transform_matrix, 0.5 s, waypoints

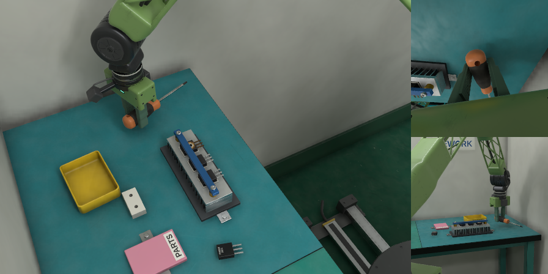R 903 -106 31, 0 0 -100, 84 -54 0, 33. Base. Camera 625 533 769, 12 -64 -76, -99 -17 -1
matrix: 0.544 0.839 -0.002 0.903 0.839 -0.544 0.000 -0.106 -0.001 -0.002 -1.000 0.031; gripper: 0.033
base: 0.000 0.000 0.000

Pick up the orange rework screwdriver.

matrix: 0.543 0.839 -0.002 0.903 0.839 -0.543 -0.002 -0.106 -0.002 -0.001 -1.000 0.066; gripper: 0.000
